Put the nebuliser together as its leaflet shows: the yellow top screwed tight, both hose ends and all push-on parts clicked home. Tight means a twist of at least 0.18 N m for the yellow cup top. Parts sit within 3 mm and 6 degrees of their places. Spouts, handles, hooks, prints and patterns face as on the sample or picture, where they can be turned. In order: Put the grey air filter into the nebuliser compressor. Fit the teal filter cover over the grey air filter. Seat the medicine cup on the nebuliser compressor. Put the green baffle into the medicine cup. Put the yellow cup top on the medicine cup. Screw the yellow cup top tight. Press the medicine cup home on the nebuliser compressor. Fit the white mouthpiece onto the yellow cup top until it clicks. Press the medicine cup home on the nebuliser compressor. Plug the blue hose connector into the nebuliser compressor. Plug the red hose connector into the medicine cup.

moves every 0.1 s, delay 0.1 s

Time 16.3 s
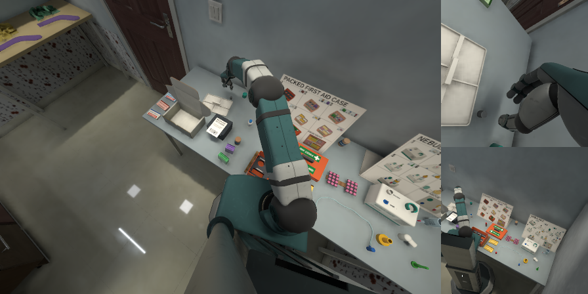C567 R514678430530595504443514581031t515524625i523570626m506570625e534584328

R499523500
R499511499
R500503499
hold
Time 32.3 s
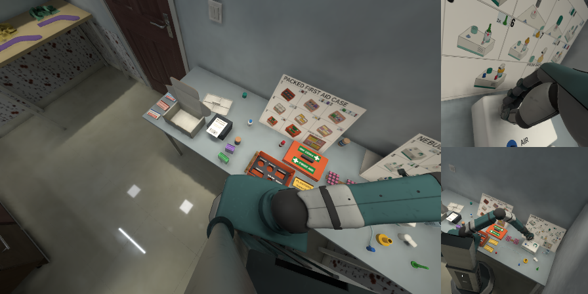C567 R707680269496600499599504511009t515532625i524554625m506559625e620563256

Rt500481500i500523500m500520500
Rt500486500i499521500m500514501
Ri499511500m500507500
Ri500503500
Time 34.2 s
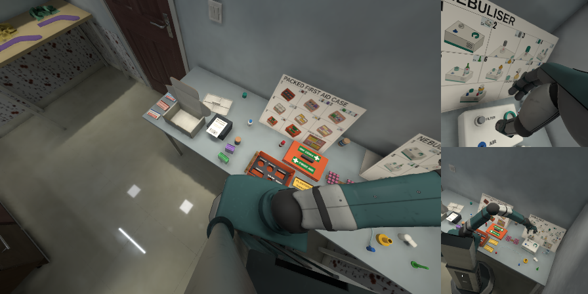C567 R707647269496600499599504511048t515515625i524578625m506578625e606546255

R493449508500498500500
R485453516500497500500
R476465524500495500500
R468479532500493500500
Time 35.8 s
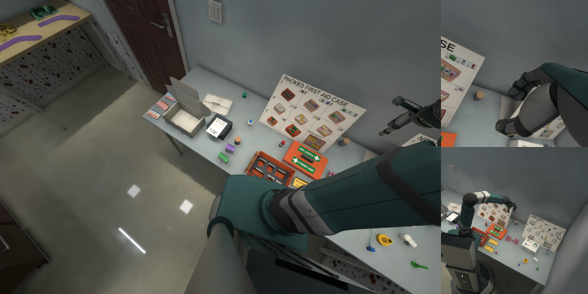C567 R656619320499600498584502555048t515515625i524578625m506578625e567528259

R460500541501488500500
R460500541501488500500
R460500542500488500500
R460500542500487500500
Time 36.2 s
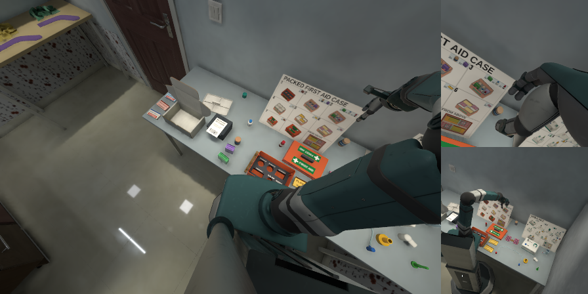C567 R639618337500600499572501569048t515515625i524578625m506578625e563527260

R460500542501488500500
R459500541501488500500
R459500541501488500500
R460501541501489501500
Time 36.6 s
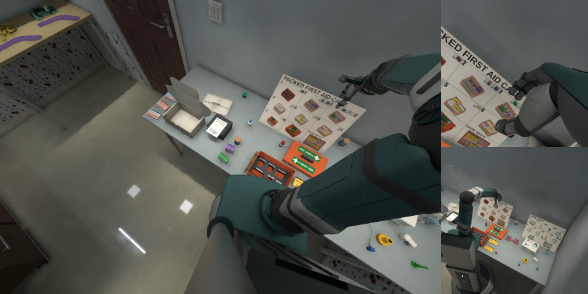C567 R623618354501600499558500581048t515515625i524578625m506578625e562528264

R460500542501489501500
R459500541501489500500
R459500540501489500500
R459500541501489500500
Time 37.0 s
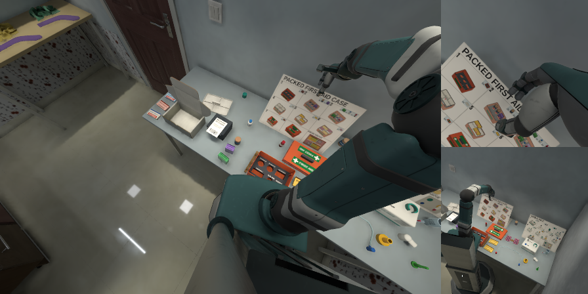C567 R606618371500600500544500590048t515515625i524578625m506578625e561529271

R459500541501490500500
R459500540501490500500
R460500539501491500500
R460501540501491500500
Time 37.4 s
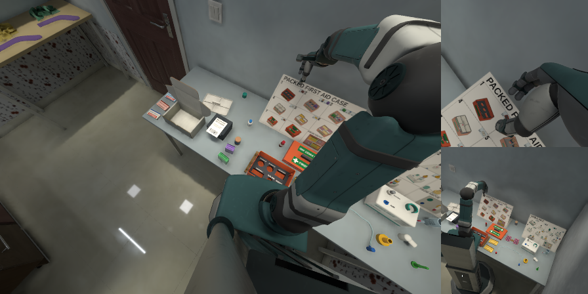C567 R590618387501600501529499596048t515515625i524578625m506578625e560533280

R460501540501492500500
R459500539501492500500
R459500539501492500500
R460500539501493500500
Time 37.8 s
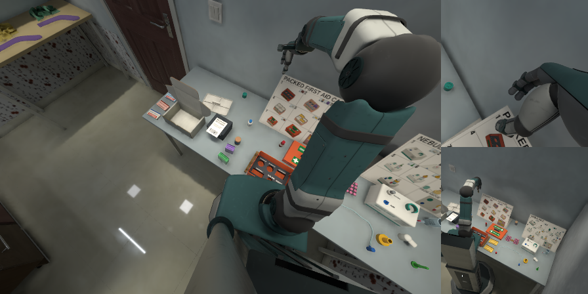C567 R573619405501600501516499599048t515515625i524578625m506578625e558538292

R461500539501493500500
R461501538501493500500
R462507537501494500500
R464517535501495500500
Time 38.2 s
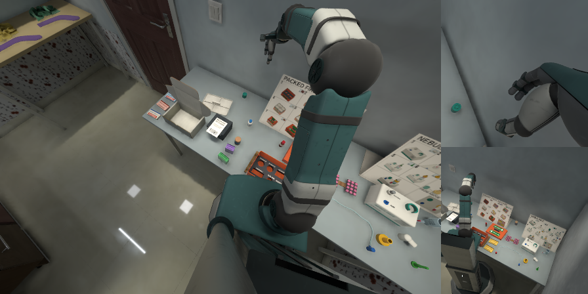C567 R556619421501600502505498600048t515515625i524578625m506578625e554547305

R470529529501496500500
R479541519501497500500
R489549510
R495553504
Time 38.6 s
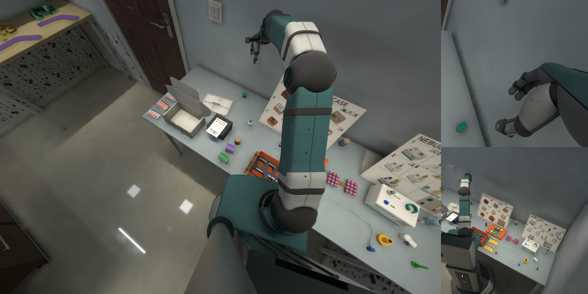C567 R544631434500600502498498600048t515515625i524578625m506578625e550561317

R499554501501500500500
R500554499
R500554499
R500554500
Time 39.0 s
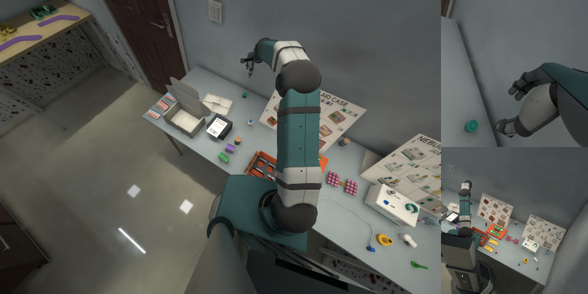C567 R543654435500600502498498600048t515515625i524578625m506578625e549569323

R500552500
R501548500
R501540500
R500530499
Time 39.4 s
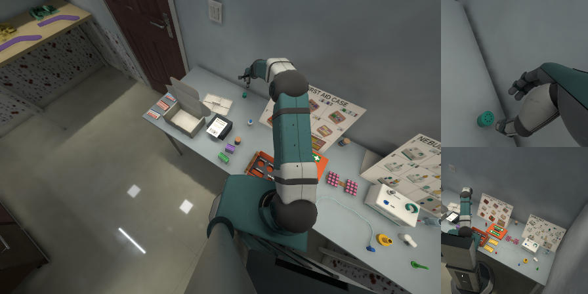C567 R543676435500600503498497600048t515515625i524578625m506578625e549581328

R500518499
R500507500
hold
hold
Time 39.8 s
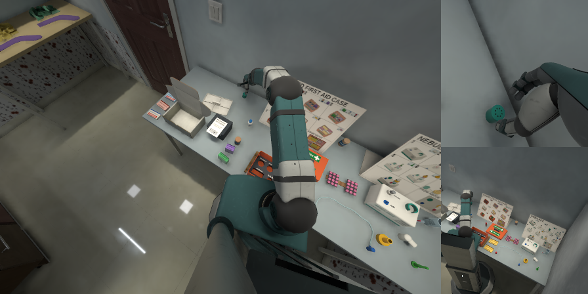C567 R543685435500600503498497600048t515515625i524578625m506578625e549586330

R500508500
R500517501
R500524501
R500525501
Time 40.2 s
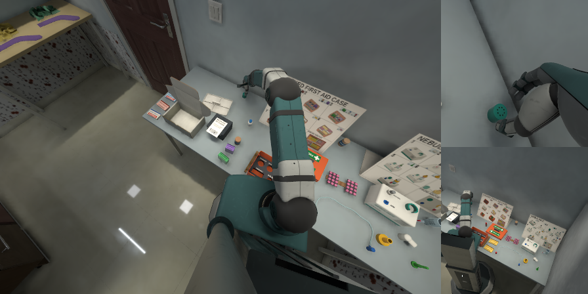C567 R543689435500600503498497600048t515515625i524578625m506578625e549589331

R500522500
R500515500
R500508499
hold
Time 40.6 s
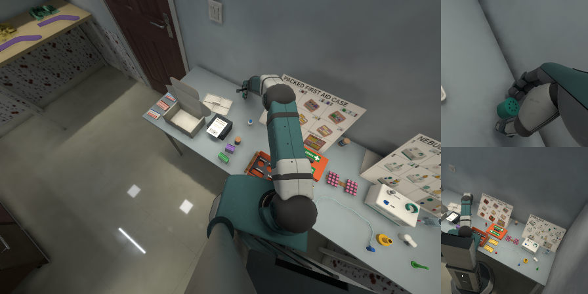C567 R542698435500600503498497600048t515515625i524578625m506578625e549596332

R500500500
hold
Rt500506500i500495500m500495500
hold
R500499500i500495500m500495500
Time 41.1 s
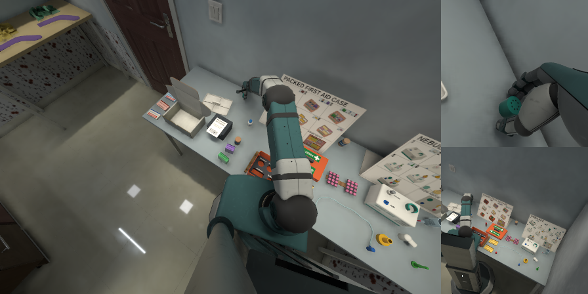C567 R542699435500600503498497600042t515518625i524575625m506575625e549597333

Rt500505500i500495500m500495500
Rt500504500i500495500m500496500
Rt500505500i500495500m500496500
Rt500505500i500495500m500496500
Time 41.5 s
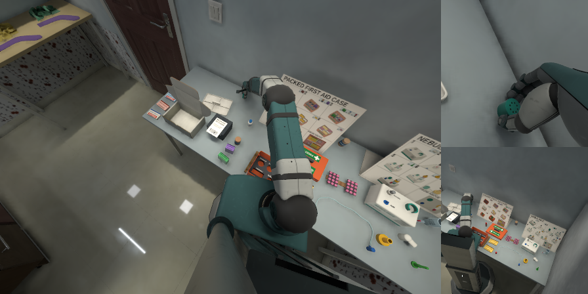C567 R542699435500600503498497600031t515523625i524569625m506570625e549596333

Rt500505500i500495500m500495500
Rt499500500i500495500m500501500
Rt500507498i500498499m500497499
Rt501520495i499493498m500491497
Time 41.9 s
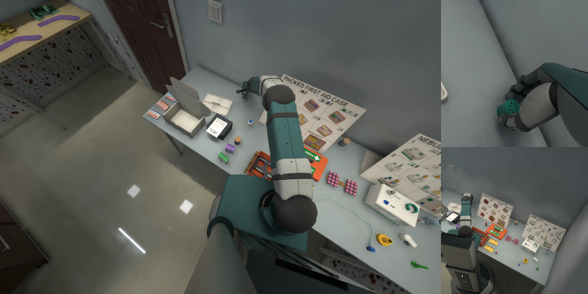C567 R542699435500600503498497600027t515524625i524564626m506569626e549596333

Rt503526492i498490497m499488496
Rt502523493
Rt502523492i498489496m499486495
hold
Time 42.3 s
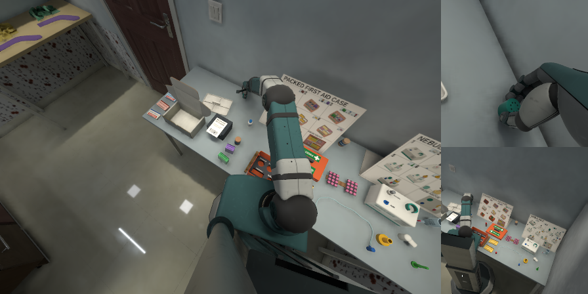C567 R542699435500600503498497600022t516528624i523564625m506568625e549596333

hold
hold
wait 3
R500498500
R500491500
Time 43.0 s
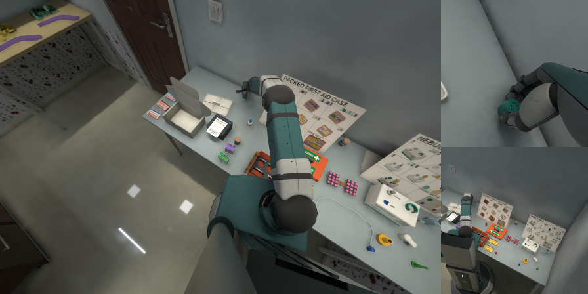C567 R542699435500600503498497600022t516528624i523563625m505568625e549596333

R500481500
R500469499
R500459500
R500452500
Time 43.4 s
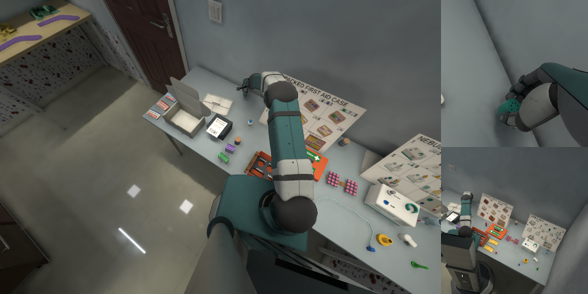C567 R542691435500600503498497600022t516528624i523563625m505568625e549590331

R500449499
R501448497
R503449493
R507454483500501500500
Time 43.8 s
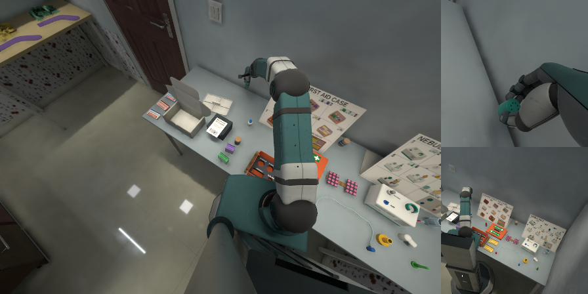C567 R542669435500600503498497600022t516528624i523563625m505568625e549576326

R511462472500502500500
R515475461499502500500t501524492
R518487455499503500500t502527490i498488496m500484494
R519495452499504500500t502530489i498487496m500483493
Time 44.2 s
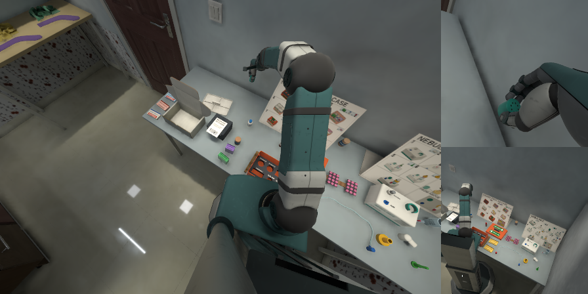C567 R547653423500600504500496600022t515528624i523563625m505568625e551558316

R520499451499504500500t502531487i498486495m500482492
R520500451499504500500
R520501451499504500500
R520502451499504500500
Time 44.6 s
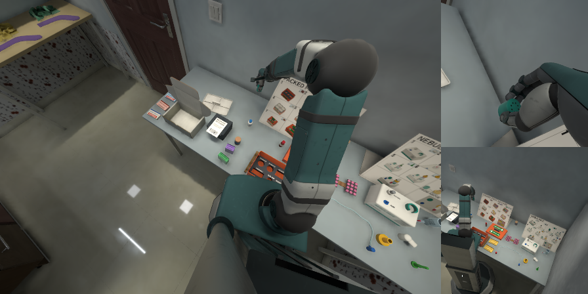C567 R555651402500600503506497600021t515529624i523563625m505568625e553545303

R520504452499504500500
R518508456500504500500
R516513461500504500500
R512514472499503500500t502528490i498488496m500483493
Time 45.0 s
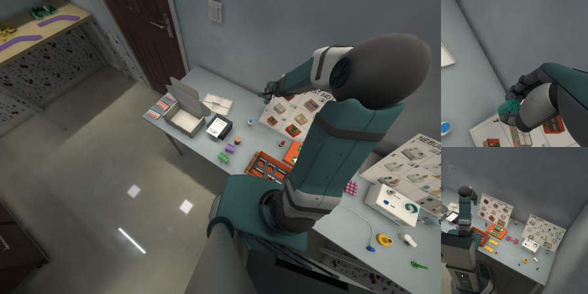C567 R563653382500600504512496599021t515529624i523562625m505568625e556537291

R509511482499502500500t501521493i499491497m501486495
R505507491
Rt501522493
hold
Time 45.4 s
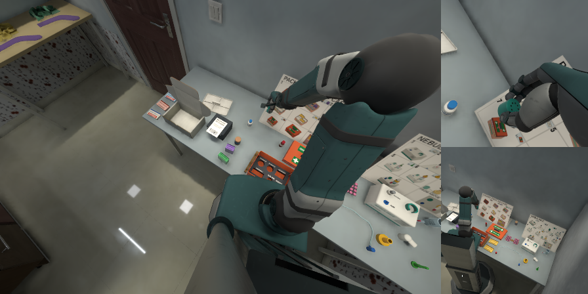C567 R566658373501600503515497599022t515528624i524562625m507568626e557536289

Rt502523493
hold
B493500500
B482500500
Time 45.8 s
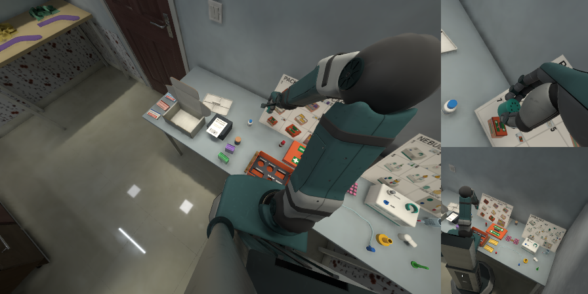C567 R566658373501600503515497599022t514528624i524562625m507568626e557536289

B468500500
B457500500
B448500500
B442500499
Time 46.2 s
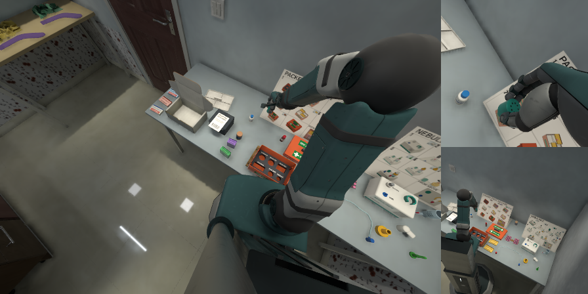C567 R566658373501600503515497599022t514528625i524562625m507568626e557536289

Rt504523492 B438500499
B437500500
B439500500
B444500500
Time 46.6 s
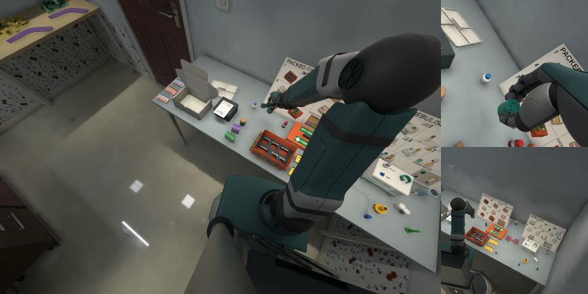C567 R567658373501600503515497599022t516528624i524562625m507568625e557536289

B453500500
B463500500
B475500500
B488500500
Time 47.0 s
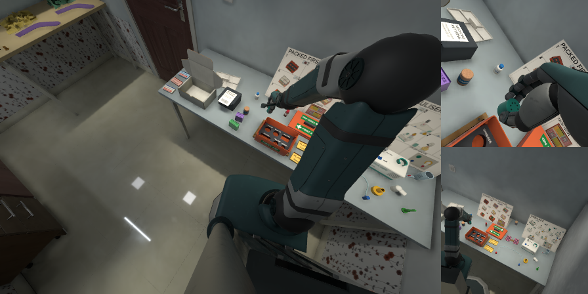C567 R567658373501600503515497599022t516528624i524562625m507568625e557536290

B497500495
B501500485
B501500470
R501499499 B500500457
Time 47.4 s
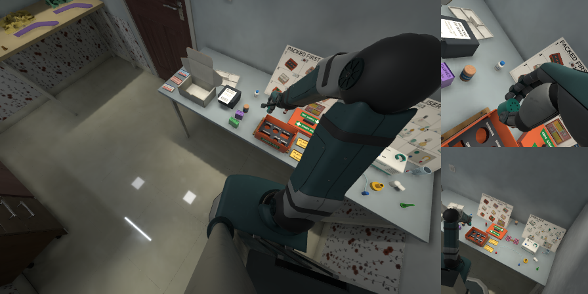C567 R567658373501600503515497599022t516528624i524562625m507568625e557536289

B499500446
R501500500 B500500437
B500500430
R501500500 B500500426
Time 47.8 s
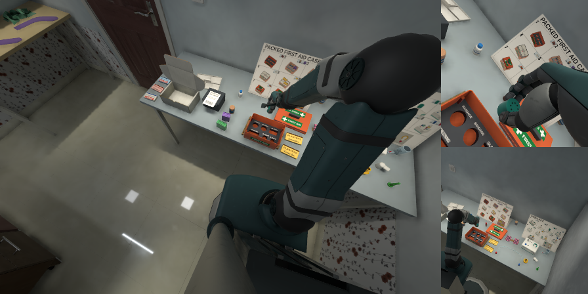C567 R567658373501600503516497599022t516528624i524562625m507568625e557536289

B500500426
R501500499500501500500 B500500428
B500500431
R500500500500500500500 B500500439
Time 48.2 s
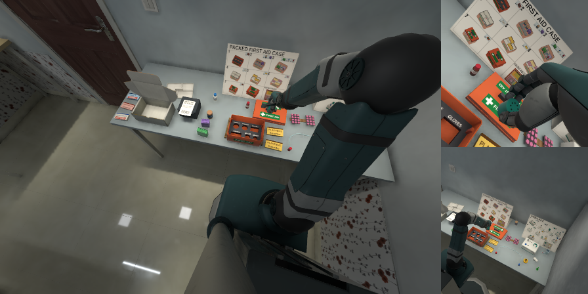C567 R567658373501600503516497599022t516528624i524562625m507568625e557536289

B500500449
B500500461
R499500500 B500500473
B500500487
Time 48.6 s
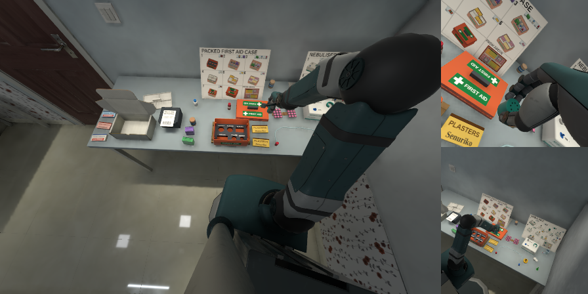C567 R567658373500600503516497599022t516528624i524562625m507568625e557536289

R499500500 B504500497
B514500501
B528500500
B540500499
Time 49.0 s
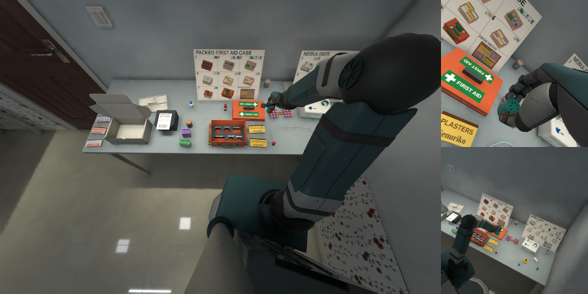C567 R567658373500600503516497599022t516528624i524562625m507568625e557536290

B550500499
Ri498492498m499486494 B557500499
B561500499
B563500499
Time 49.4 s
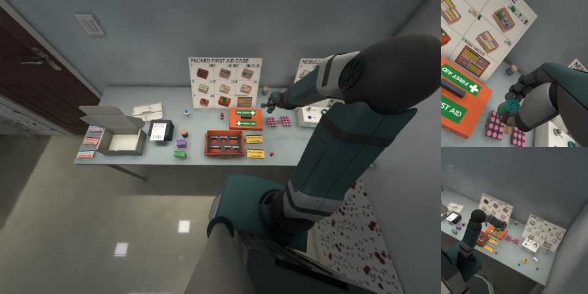C567 R567658373500600503516497599022t516528624i524563625m507568625e557536290

B563500498
B559500498
B551500499
B541500499
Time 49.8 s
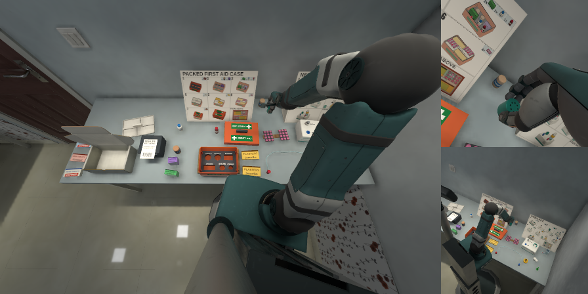C567 R566658373500600503516497599022t517528624i524563625m507568625e557536289

B530500499
B517500499
hold
hold
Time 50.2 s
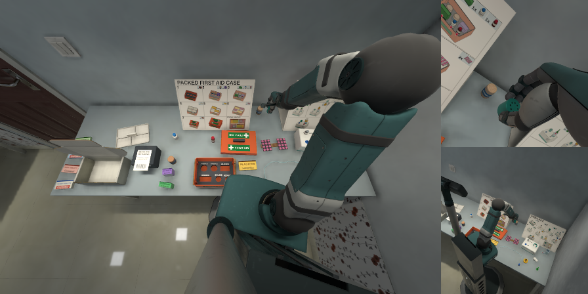C567 R566658373500600503516497599022t517528624i524563625m507568625e557536289

Rt501522493i498491497
hold
hold
hold
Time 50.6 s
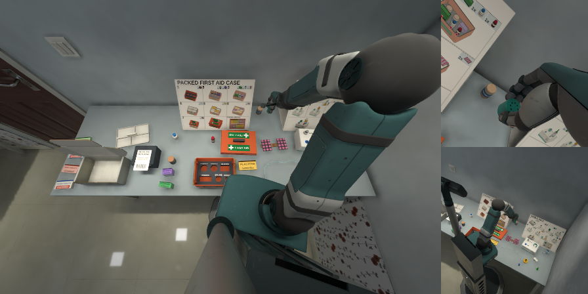C567 R567658373500600503516497599022t517528624i524563625m507568625e557536289

R507500496500502500500
R517500494500504500500
R527500490500506500500
R535500486500508500500
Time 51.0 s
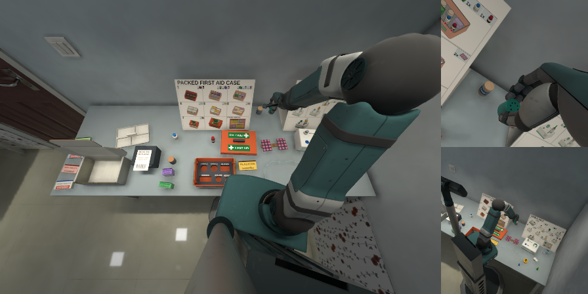C567 R570658372500600503519497598022t517528624i524563625m507567625e558536289

R542499484500510500500
R546499483500511500500
R547500482500511500500t500526491i498490497m499485494
R548500482500512500500t501529489i498488496m499483492
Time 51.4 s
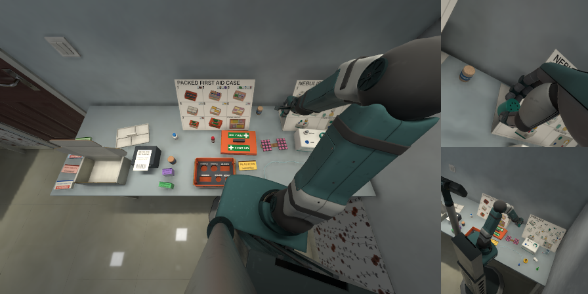C567 R586658365501600503533497594022t517528624i524563625m507567625e563535286

R548500482500512499500t501531488i498487496m499482492
R549501481500511499500
R547506481500511499500
R544513483500510500500
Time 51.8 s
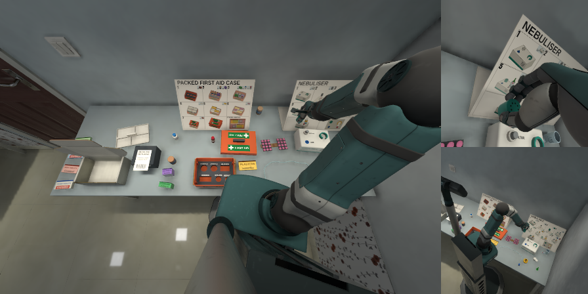C567 R606658358501600503548497587021t516528624i524562625m507567625e570536283

R536521486499508500500
R527527489500506499500
R516525493500503499500
R507518496t502529489i498490496m499483493
